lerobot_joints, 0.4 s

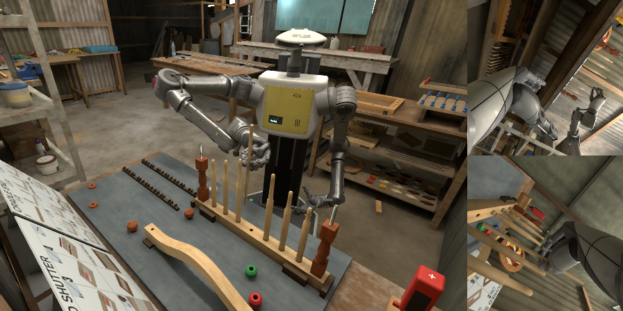R joints 92 54 -107 123 -30 -57 38, 648 -13 1004, 100 -1 0, 1 100 0, 6, tips 17 39 134, 26 60 136, 6 61 135, -11 47 60. L joints -39 10 -5 101 143 -62 18, 260 138 635, 32 -56 77, -84 22 50, 104, tips 9 10 133, 25 -112 135, 6 -113 135, -11 -113 131. Torso joints 572. Base. Camera 1268 165 1395, -82 -30 -49, -36 93 2
{"right_j1.pos": 91.7, "right_j2.pos": 54.3, "right_j3.pos": -106.7, "right_j4.pos": 123.2, "right_j5.pos": -29.8, "right_j6.pos": -56.7, "right_j7.pos": 37.7, "right_grip.pos": 5, "right_thumb_x.pos": 16.7, "right_thumb_y.pos": 38.9, "right_thumb_z.pos": 133.8, "right_index_x.pos": 25.7, "right_index_y.pos": 60.3, "right_index_z.pos": 135.8, "right_middle_x.pos": 6.3, "right_middle_y.pos": 60.9, "right_middle_z.pos": 134.5, "right_ring_x.pos": -10.7, "right_ring_y.pos": 47.1, "right_ring_z.pos": 60.2, "left_j1.pos": -39.5, "left_j2.pos": 9.8, "left_j3.pos": -5.3, "left_j4.pos": 100.6, "left_j5.pos": 142.7, "left_j6.pos": -61.8, "left_j7.pos": 17.5, "left_grip.pos": 100, "left_thumb_x.pos": 8.8, "left_thumb_y.pos": 9.9, "left_thumb_z.pos": 133.1, "left_index_x.pos": 24.9, "left_index_y.pos": -112.5, "left_index_z.pos": 134.8, "left_middle_x.pos": 6.5, "left_middle_y.pos": -112.6, "left_middle_z.pos": 135.3, "left_ring_x.pos": -11.4, "left_ring_y.pos": -113.3, "left_ring_z.pos": 131.3, "t1.pos": 571.9, "forward.pos": 0.0, "left.pos": 0.0, "turn_left.pos": 0.0}

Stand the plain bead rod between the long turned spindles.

{"right_j1.pos": 89.2, "right_j2.pos": 44.5, "right_j3.pos": -106.6, "right_j4.pos": 112.7, "right_j5.pos": -28.6, "right_j6.pos": -58.9, "right_j7.pos": 38.8, "right_grip.pos": 0, "right_thumb_x.pos": 14.7, "right_thumb_y.pos": 50.0, "right_thumb_z.pos": 129.8, "right_index_x.pos": 23.8, "right_index_y.pos": 53.2, "right_index_z.pos": 132.7, "right_middle_x.pos": 5.9, "right_middle_y.pos": 56.6, "right_middle_z.pos": 132.4, "right_ring_x.pos": -10.7, "right_ring_y.pos": 47.2, "right_ring_z.pos": 60.2, "left_j1.pos": -39.5, "left_j2.pos": 9.8, "left_j3.pos": -5.3, "left_j4.pos": 100.7, "left_j5.pos": 142.7, "left_j6.pos": -61.7, "left_j7.pos": 17.5, "left_grip.pos": 100, "left_thumb_x.pos": 8.8, "left_thumb_y.pos": 9.9, "left_thumb_z.pos": 133.1, "left_index_x.pos": 24.9, "left_index_y.pos": -112.5, "left_index_z.pos": 134.8, "left_middle_x.pos": 6.5, "left_middle_y.pos": -112.6, "left_middle_z.pos": 135.3, "left_ring_x.pos": -11.4, "left_ring_y.pos": -113.3, "left_ring_z.pos": 131.3, "t1.pos": 571.2, "forward.pos": 0.0, "left.pos": 0.0, "turn_left.pos": 0.0}
